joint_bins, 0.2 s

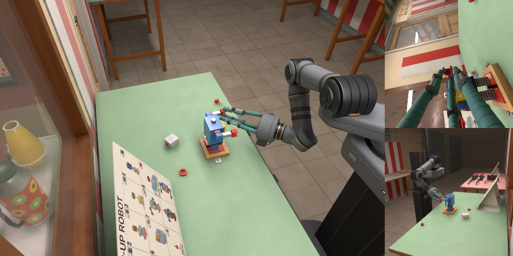R joints 45 57 104 125 50 149 -46, 365 -425 134, 73 -68 0, -33 -36 -87, 30. Torso joints 837. Base. Camera 696 330 881, -18 -69 -71, -96 28 -3

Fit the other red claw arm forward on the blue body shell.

128 129 129 128 127 128 127 0 128 128 128 128
